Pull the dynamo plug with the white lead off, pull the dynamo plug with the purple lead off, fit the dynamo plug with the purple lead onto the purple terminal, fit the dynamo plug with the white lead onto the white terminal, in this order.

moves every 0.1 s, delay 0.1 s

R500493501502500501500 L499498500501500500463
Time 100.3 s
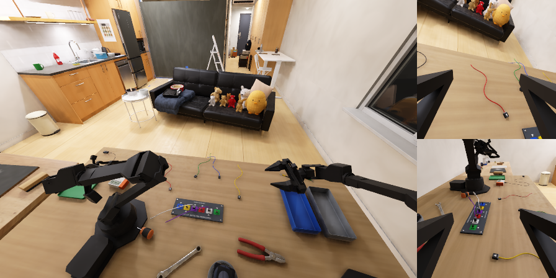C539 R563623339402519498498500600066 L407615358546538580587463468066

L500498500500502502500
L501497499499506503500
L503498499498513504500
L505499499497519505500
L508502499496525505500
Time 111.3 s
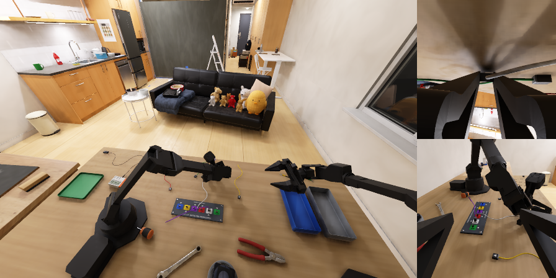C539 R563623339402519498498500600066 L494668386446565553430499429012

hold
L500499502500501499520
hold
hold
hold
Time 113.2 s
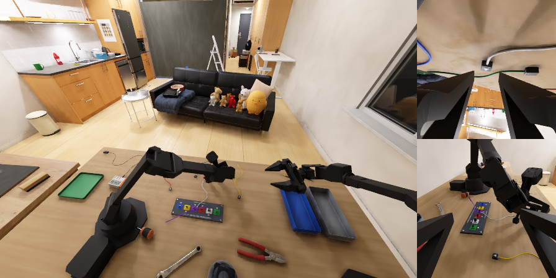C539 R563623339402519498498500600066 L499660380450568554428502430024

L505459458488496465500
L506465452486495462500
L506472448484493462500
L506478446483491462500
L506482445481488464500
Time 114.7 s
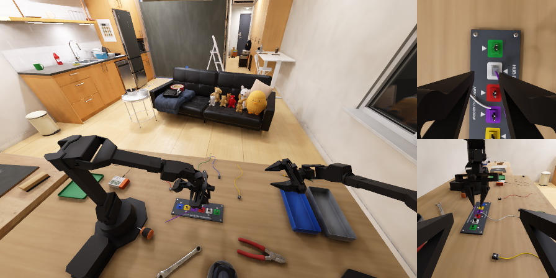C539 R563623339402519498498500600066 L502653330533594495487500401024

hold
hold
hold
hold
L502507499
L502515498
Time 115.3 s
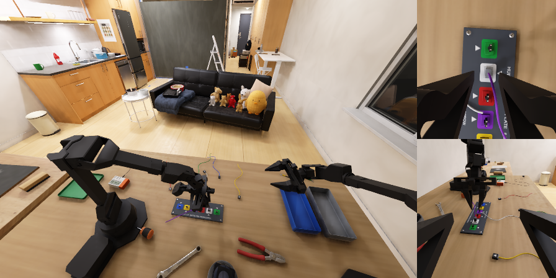C539 R563623339402519498498500600066 L502655329533594494488498401024

L502521497
L503521496499500498500
L503518497
L503515498
L502511499
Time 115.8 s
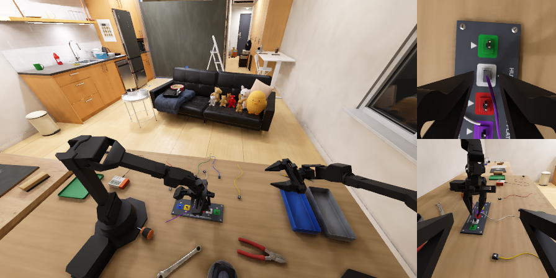C539 R563623339402519498498500600066 L502663328534594493488497401024

L502507499
L502504500
hold
hold
hold
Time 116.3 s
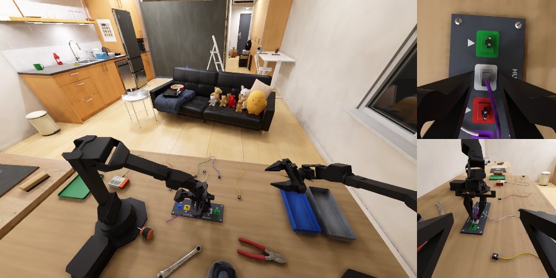C539 R563623339402519498498500600066 L502666328534594493488497401024

hold
L502498500501500499476
hold
hold
L502498499500500499500
hold
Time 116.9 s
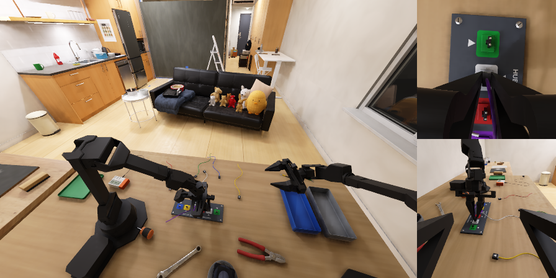C539 R563623339402519498498500600066 L502666328534594493488497401007

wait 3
L507489501500500497500
L511481503501499495500
L511478503501499494500
L511476503
L510475502501500495500
L508474502
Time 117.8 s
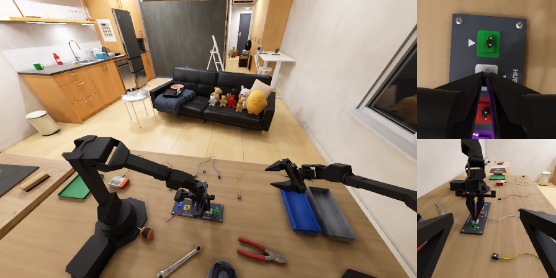C539 R563623339402519498498500600066 L502666328533594493489497401007

L508470501501500495500
L507468501
L506471501
L505474501
L505478501
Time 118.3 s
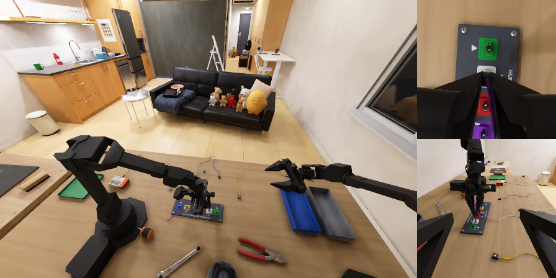C539 R563623339402519498498500600066 L503659328534594493489497401007

hold
L506485501
hold
L506486501
L503483501501502496500
L501478501503506495500
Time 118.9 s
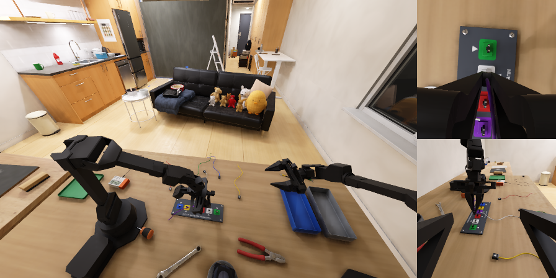C539 R563623339402519498498500600066 L503658328534594493489497401007

L501473501506513495500
L501471502509519495500
L501472502511526496500
L501472503513532496500
L499475504514535498500
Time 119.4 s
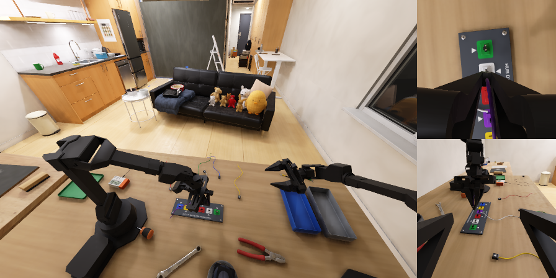C539 R563623339402519498498500600066 L501652328535594494465507407007

L498477504515536499500
L497480504514537499500
L497481502514537500500
L497482502513537500500
L497484503513537501500
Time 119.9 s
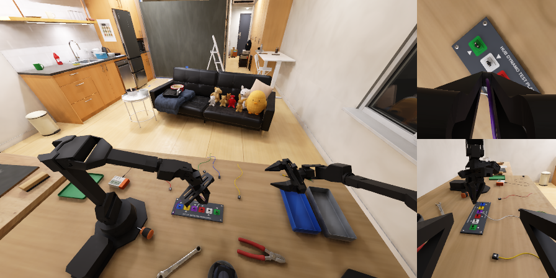C539 R563623339402519498498500600066 L499649329528596494422519440007

L496488502511538503500
L496492502510538504500
L495495501510538505500
L495497501509539506500
L496497501508539506500
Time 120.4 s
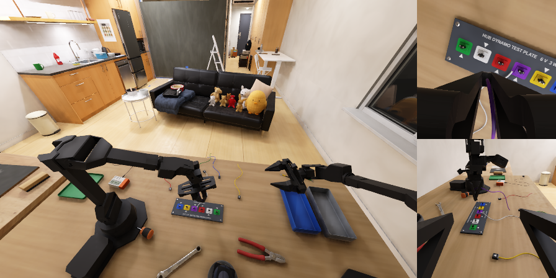C539 R563623339402519498498500600066 L495647329519598495402518492007

L496496501507539506500
L496497501506538506500
L496497501505538507500
L496498501504539507500
L496499501504539508500
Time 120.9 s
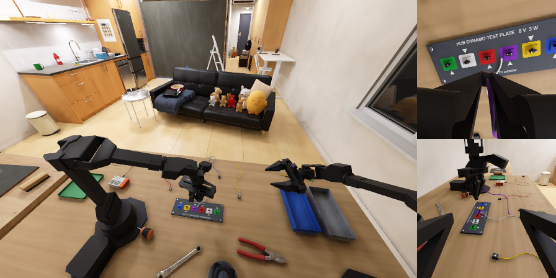C539 R563623339402519498498500600066 L492648330506600497412507547007

L496500501503539508500
L497501501502538509500
L496502501500538510500
L496504501499538511500
L496506501498537511500
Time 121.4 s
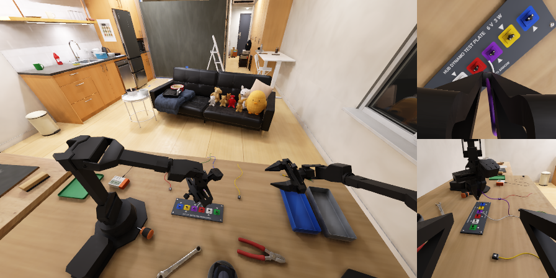C539 R563623339402519498498500600066 L489650330493600499446497584007

L497508500497536512500
L498508500496534512500
L499509500495531511500
L500509500495525510500
L500509500496519508500
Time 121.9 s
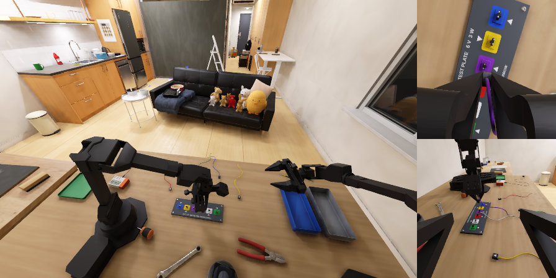C539 R563623339402519498498500600066 L486655330474596502499498600007

L501508500498512506500
L502507501499506504500
L503504501
hold
hold
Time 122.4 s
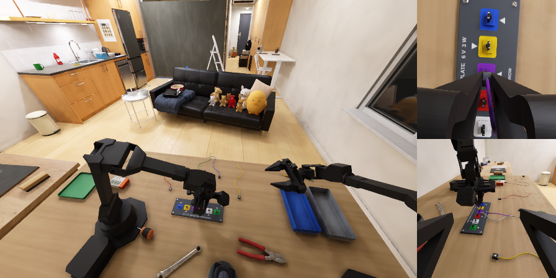C539 R563623339402519498498500600066 L486659330466594503512501599007

hold
L502501502500501499500
L500505502500501500500
L500508502
L500508502
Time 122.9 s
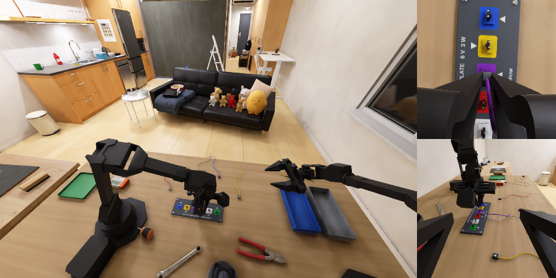C539 R563623339402519498498500600066 L485661330465594503513502599007

hold
L501502501
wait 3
L502496502501499498500
L502494502501499497500
L501497501
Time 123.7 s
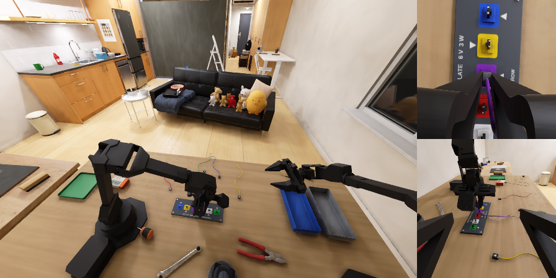C539 R563623339402519498498500600066 L485663330465594503513502599007

L501501501500500499500
L501502501
L501502501
L501503501
L500503501
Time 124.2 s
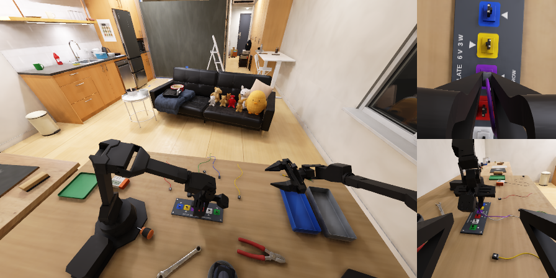C539 R563623339402519498498500600066 L485664330465594503512501599007

L500503501
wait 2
L500504501
L500507501
L500509501
L500511501
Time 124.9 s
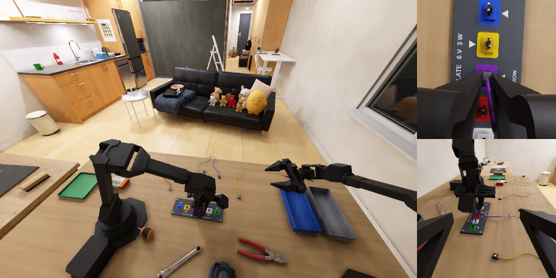C539 R563623339402519498498500600066 L485665330465594503512501599007

hold
hold
hold
hold
hold
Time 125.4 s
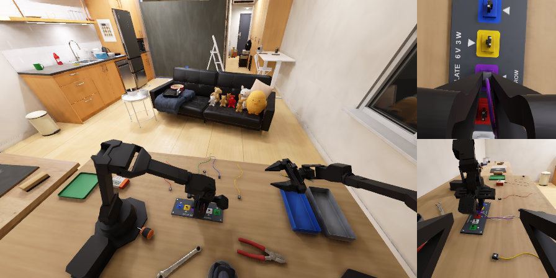C539 R563623339402519498498500600066 L485666330465594503513501599007

hold
L500504501
L500502501
L500501501
hold
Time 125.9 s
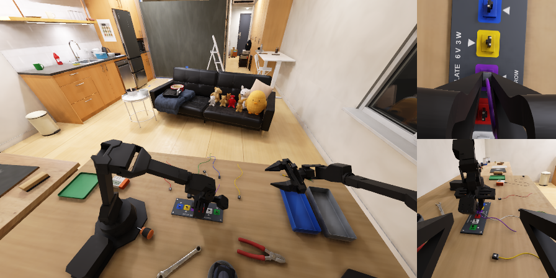C539 R563623339402519498498500600066 L485666330465594503513501599007

hold
hold
L503496502500499498500
L505492502501500497500
L505491502
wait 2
L502497502500499498500
L499502501500499500500
L498504501
L498504501500499500517
L499503501
L500500501
L502497501
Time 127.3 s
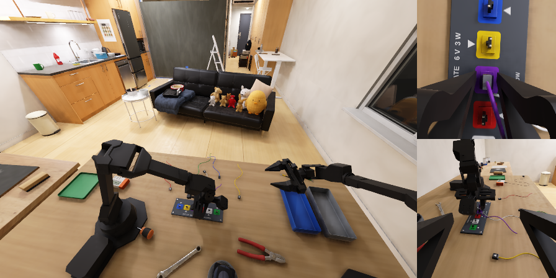C539 R563623339402519498498500600066 L484667330465594503512501599024

L502495501
L504489501500500497500
L507483502501500496500
L508477502
L508472502501500495508
L506467505502497493500
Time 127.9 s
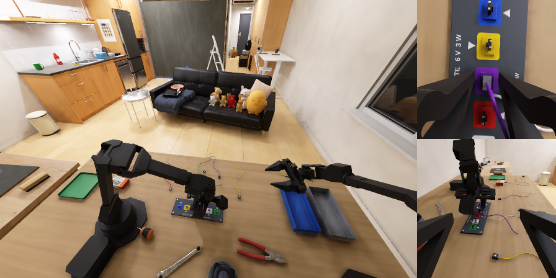C539 R563623339402519498498500600066 L485665330465594503512501599024

L504464510504493490500
L507463517509485489500
L509465524514477489500
L510471529518471491500
L512475532520469491500
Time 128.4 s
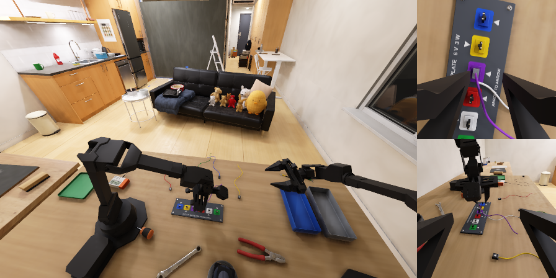C539 R563623339402519498498500600066 L486656335472596507494491599032

L511482533520468493500
L510487533520467494500
L509491534520467495500
L509494534520467495500
L509494534521468494500
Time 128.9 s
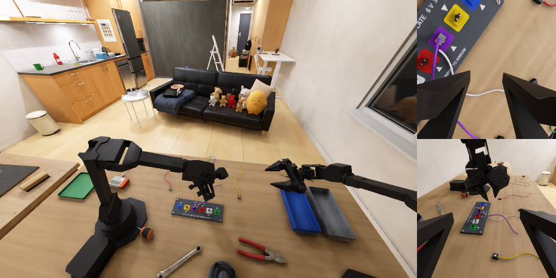C539 R563623339402519498498500600066 L489652347472594520449467580032

L509494534521468493500
L509495533521468493500
L509495532522469492500
L509496532522469492500
L510496532523469491500
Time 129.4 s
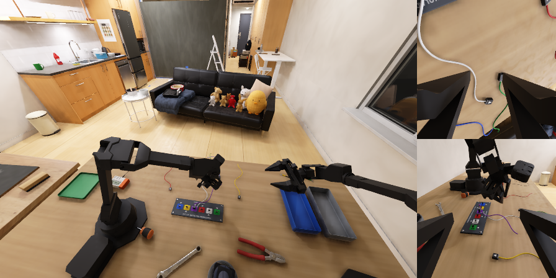C539 R563623339402519498498500600066 L491652359467588533418456536032

L509497532523470490500
L509498532523470490500
L508499532524471489500
L508500533525471489500
L507502532525472488500
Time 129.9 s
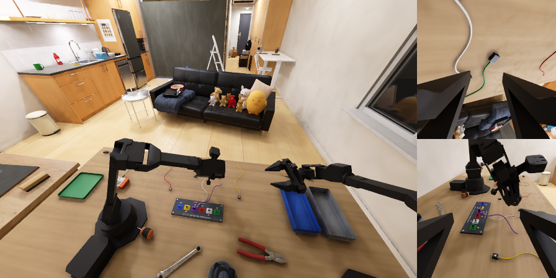C539 R563623339402519498498500600066 L494653370461581544408464484032

L507503531525473488500
L507504528524475489500
L506505525523478490500
L506505520520482491500
L505505516517487493500
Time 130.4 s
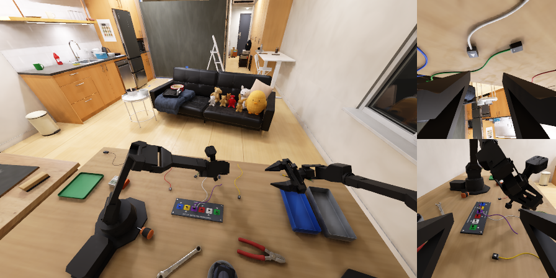C539 R563623339402519498498500600066 L496657381454571553418490443032

L504504512511492496500
L504504509
L503501507503498499500
hold
L503495504
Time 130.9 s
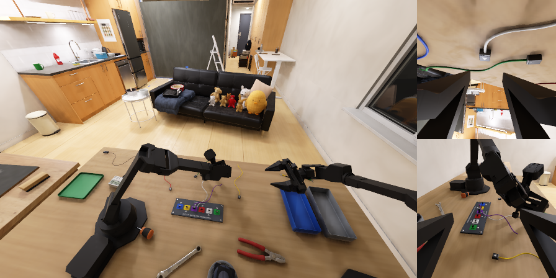C539 R563623339402519498498500600066 L496661383451566557424499435032

hold
hold
L500499505502499499500
L498504508
L497508510
L497510510502499499500
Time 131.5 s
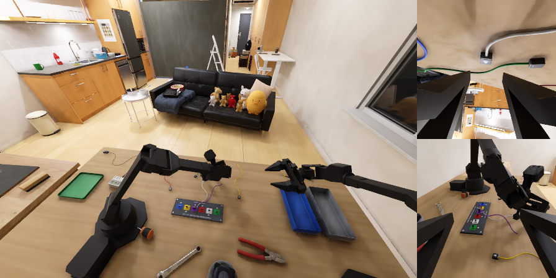C539 R563623339402519498498501600066 L496663385451566557424500435032

L498509507
L499506505
hold
hold
hold
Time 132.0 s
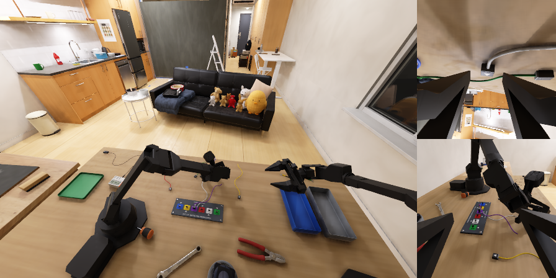C539 R563623339402519498498501600066 L495667386450566557425500434032

hold
L500500503501500500500
L500502503500501500500
hold
hold
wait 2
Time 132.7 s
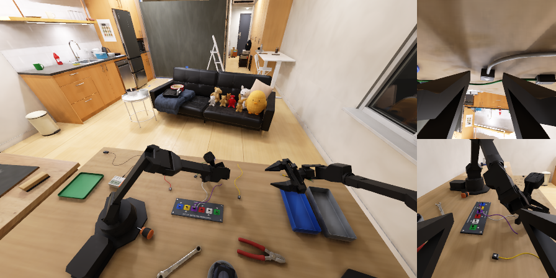C539 R563623339402519498498501600066 L495668386450566557425499434032

L500497502501500500468
hold
hold
hold
hold
hold
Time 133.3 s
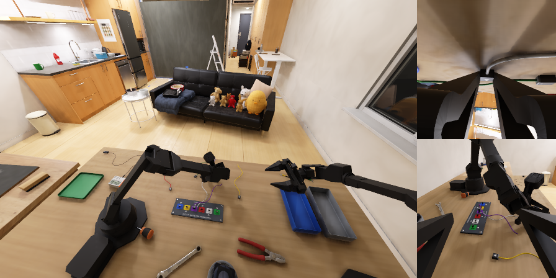C539 R563623339402519498498501600066 L495668386450565557425499434012

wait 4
L504484503499500496500
L507474504497499492500
L507468503491497488500
L509465504485496484500
L508468504477496482500
L507472503471496480500
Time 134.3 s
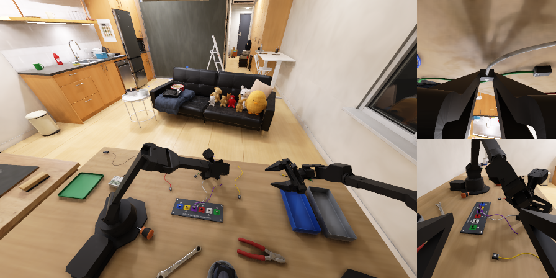C539 R563623339402519498498501600066 L495664386454575547426496433012

L507475503468497477500
L508476502468498475500
L509478502469499473500
L509480501470500472500
L508483500472500470500
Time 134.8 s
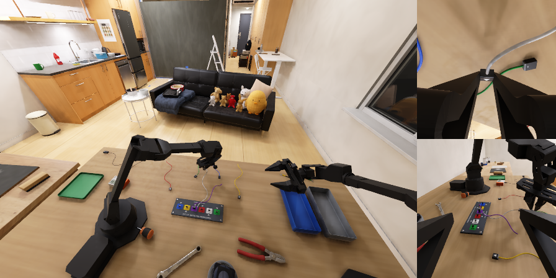C539 R563623339402519498498501600066 L496662385475597504424483437012

L507486500472499469500
L505493499473497469500
L504499499473496470500
L505501499476495470500
L505502499479494472500
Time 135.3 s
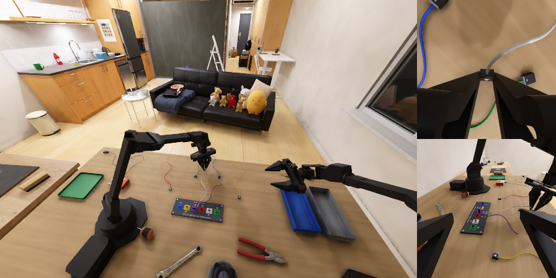C539 R563623339402519498498500600066 L497662385512593465419489443012

L504503500483494477500
L505502501487494481500
L504503501491495487500
L504503500494496491500
L503501500
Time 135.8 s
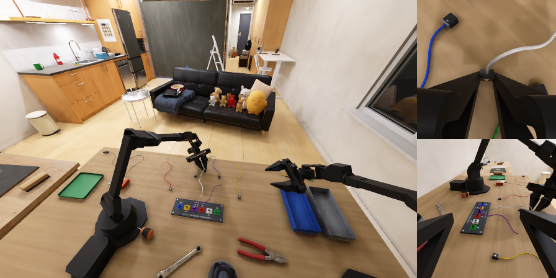C539 R563623339402519498498501600066 L497665384538577448420498439012

hold
hold
hold
L502498504500499498500
L503500505
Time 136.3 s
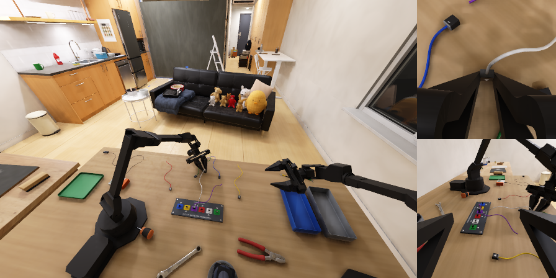C539 R563623339402519498498501600066 L498666384540575447421499439012

L501503504
L499505504500499499500
L497506506501498500500
L494507509501497501500
L490505514504496502500
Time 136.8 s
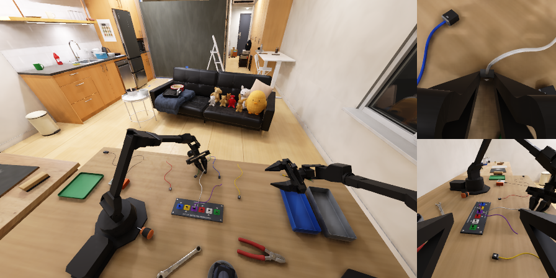C539 R563623339402519498498501600066 L498667384541574446421499438012

L487503519506495502500
L486502521510494505500
L485501522513494508500
L485500520515495511500
L487498515517497513500
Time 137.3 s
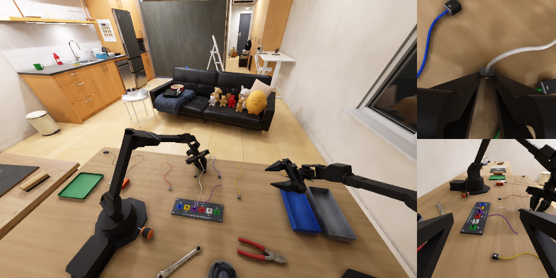C539 R563623339402519498498501600066 L496668387538581455424499435012

L489497511518499514500
L490496509518499514500
L490496509514500510500
hold
hold
